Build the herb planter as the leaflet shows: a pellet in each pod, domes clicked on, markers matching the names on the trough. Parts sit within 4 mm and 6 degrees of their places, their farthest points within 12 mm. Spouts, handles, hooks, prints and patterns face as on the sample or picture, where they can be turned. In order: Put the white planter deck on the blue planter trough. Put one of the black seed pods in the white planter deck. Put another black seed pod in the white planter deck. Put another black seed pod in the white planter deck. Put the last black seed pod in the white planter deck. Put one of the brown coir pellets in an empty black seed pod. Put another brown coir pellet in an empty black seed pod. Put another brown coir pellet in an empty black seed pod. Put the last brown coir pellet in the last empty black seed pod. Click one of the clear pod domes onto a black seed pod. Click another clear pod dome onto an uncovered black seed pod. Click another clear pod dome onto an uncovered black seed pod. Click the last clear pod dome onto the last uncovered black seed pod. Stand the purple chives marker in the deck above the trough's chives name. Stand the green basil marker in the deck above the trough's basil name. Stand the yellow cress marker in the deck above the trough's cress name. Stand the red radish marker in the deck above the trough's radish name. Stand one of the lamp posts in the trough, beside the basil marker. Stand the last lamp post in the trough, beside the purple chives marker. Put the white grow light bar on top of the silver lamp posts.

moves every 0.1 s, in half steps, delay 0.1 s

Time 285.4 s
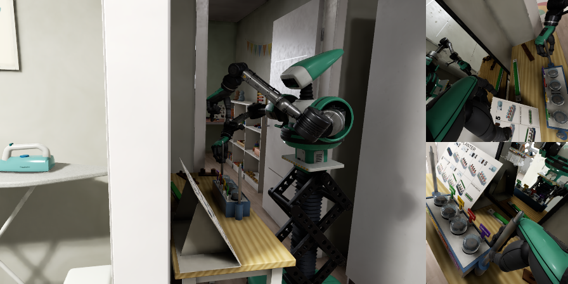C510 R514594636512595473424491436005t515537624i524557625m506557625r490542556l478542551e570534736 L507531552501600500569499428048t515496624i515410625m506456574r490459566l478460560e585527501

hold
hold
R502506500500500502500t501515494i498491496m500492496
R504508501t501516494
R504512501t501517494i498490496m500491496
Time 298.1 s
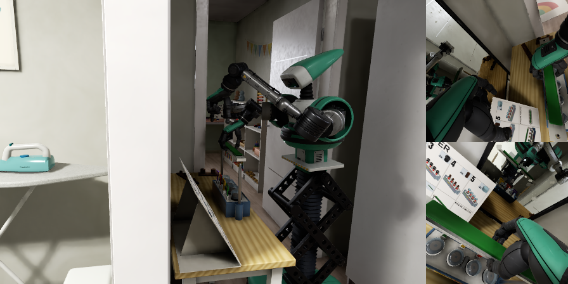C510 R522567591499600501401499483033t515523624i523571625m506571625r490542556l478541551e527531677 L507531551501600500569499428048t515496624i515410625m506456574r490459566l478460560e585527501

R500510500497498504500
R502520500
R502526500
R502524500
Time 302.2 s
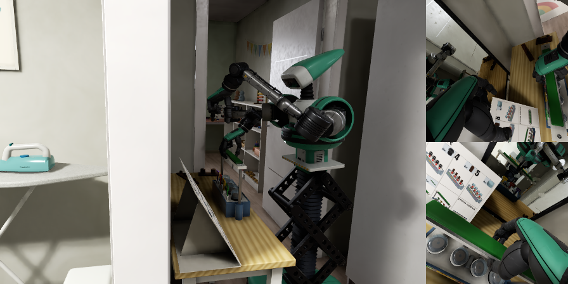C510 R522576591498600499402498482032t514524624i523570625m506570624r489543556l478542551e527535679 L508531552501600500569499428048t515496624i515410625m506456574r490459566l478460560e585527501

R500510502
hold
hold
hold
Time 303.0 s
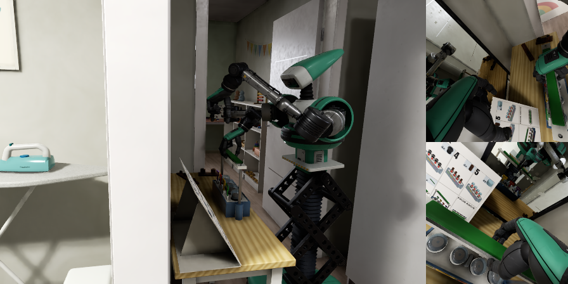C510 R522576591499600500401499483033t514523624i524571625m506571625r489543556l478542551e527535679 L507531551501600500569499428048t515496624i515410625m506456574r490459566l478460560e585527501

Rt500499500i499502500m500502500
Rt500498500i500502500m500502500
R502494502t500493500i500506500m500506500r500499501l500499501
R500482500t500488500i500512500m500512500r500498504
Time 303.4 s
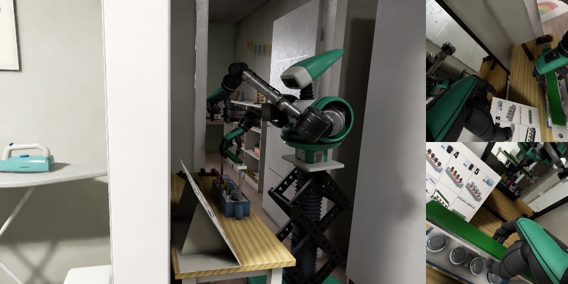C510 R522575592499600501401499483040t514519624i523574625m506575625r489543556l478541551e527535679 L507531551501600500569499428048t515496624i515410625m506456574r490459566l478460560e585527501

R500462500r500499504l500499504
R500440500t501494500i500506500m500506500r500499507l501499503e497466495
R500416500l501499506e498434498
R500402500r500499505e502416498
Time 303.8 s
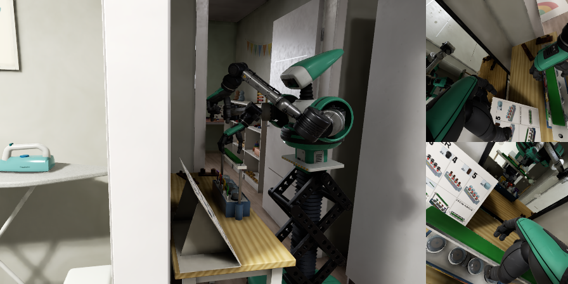C510 R522566592499600501401499483060t515510624i523584625m506585625r490541562l478540554e527528678 L507531551501600500569499428048t515496624i515410625m506456574r490459566l478460560e585527501

R500408500l501499504e508414502
R502430500l501500502e510430500
R500458500
Rl500500501
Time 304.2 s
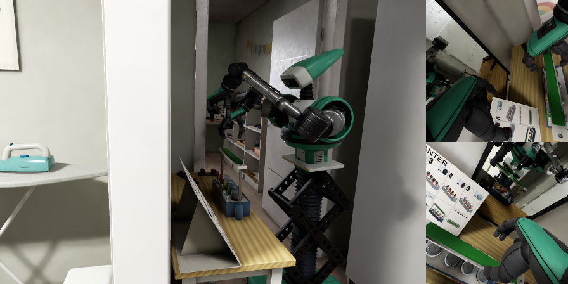C510 R523549592499600501401499483060t515509624i523584625m506585625r490540566l479539559e528514678 L507531551501600500569499428048t515496624i515410625m506456574r490459566l478460560e585527501

hold
hold
hold
hold
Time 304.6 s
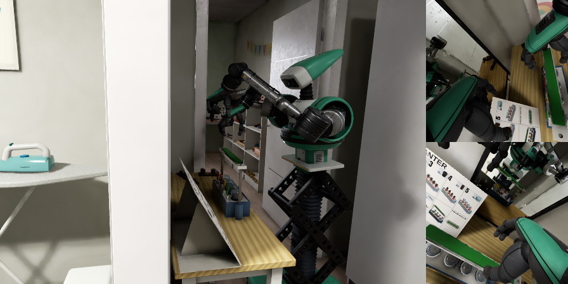C510 R523549592499600501401500483060t515509624i523584625m506585625r490540566l478539559e528514678 L507531551501600500569499428048t515496624i515410625m506456574r490459566l478460560e585527501

hold
hold
hold
hold
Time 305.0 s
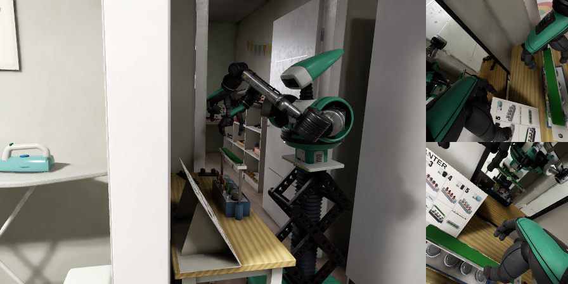C510 R523549592499600501401499483060t515509624i523584625m506585625r490540566l478539559e528514678 L507531551501600500569499428048t515496624i515410625m506456574r490459566l478460560e585527501

hold
hold
hold
hold
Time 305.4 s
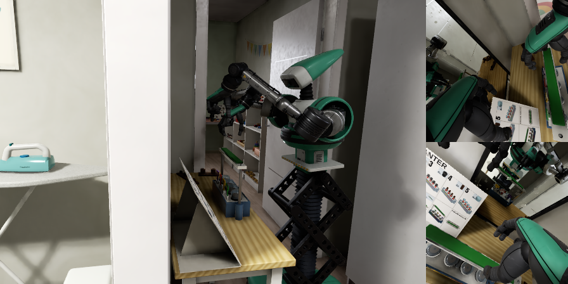C510 R523549592499600501401499483060t515509624i523584625m506585625r490540566l478539559e528514678 L507531551501600500569499428048t515496624i515410625m506456574r490459566l478460560e585527501

done
